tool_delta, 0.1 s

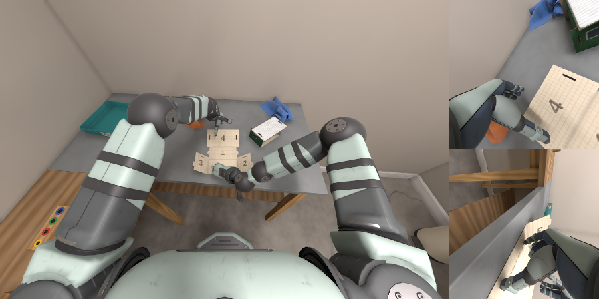R -10 621 321, 11 76 64, -98 -1 19, 54, tips 12 -8 103, 13 82 106, 5 37 62, -8 34 55. L -32 559 520, -3 99 -14, -22 -14 -96, 81, tips 13 10 103, 18 -89 104, 3 -89 105, -11 -88 103. Base. Head 0 55. Camera 631, 0 82 57, 100 0 0

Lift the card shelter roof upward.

R504498505501501499496t505501500i503494501m500500500r500500501 L500499500t500500500i500500500m500499500r500498499 B500500500 E500500
